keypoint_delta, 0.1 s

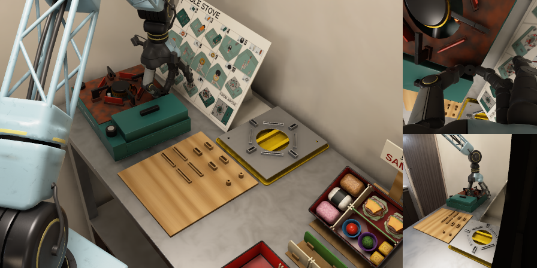R -116 875 1152, 1 100 -1, 62 0 78, 21, tips 0 -23 175, 30 100 174, 0 21 177, -30 99 175. Camera 969, 0 68 74, 100 -1 0

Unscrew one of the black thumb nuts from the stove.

R500500500504501503496501498t500499500i500502499r500502499
